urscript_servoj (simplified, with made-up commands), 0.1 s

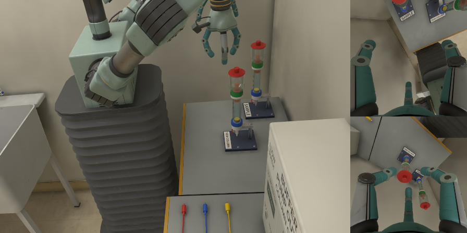R joints 141 30 -114 99 -82 108 116, 426 -144 386, 1 0 -100, 2 100 0, 59, tips 0 -38 147, 32 19 147, -32 19 147. L joints 130 23 -97 88 -97 125 -68, 446 97 409, 0 0 -100, 0 -100 0, 142, tips 0 82 147, 71 -41 147, -71 -41 147. Torso joints 434. Base. Camera 306 -1057 844, -5 80 -60, 99 -3 -12
right: servoj([2.4553, 0.5193, -1.9840, 1.7337, -1.4365, 1.8850, 2.0317])
right: rq_move(149)
right: set_thumb([0.000, -0.038, 0.147])
right: set_index([0.032, 0.019, 0.147])
right: set_middle([-0.032, 0.019, 0.147])
left: servoj([2.2703, 0.4059, -1.6897, 1.5369, -1.7014, 2.1835, -1.1857])
left: rq_move(0)
left: set_thumb([0.000, 0.082, 0.147])
left: set_index([0.071, -0.041, 0.147])
left: set_middle([-0.071, -0.041, 0.147])
set_torso([0.434])
set_base([0.000, 0.000, 0.0000])

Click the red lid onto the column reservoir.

right: servoj([2.4950, 0.5766, -1.9525, 1.8585, -1.4127, 1.8838, 2.1091])
right: rq_move(148)
right: set_index([0.032, 0.019, 0.146])
right: set_middle([-0.032, 0.019, 0.146])
left: servoj([2.2691, 0.4050, -1.6915, 1.5332, -1.7023, 2.1833, -1.1891])
set_base([0.000, 0.000, 0.0002])
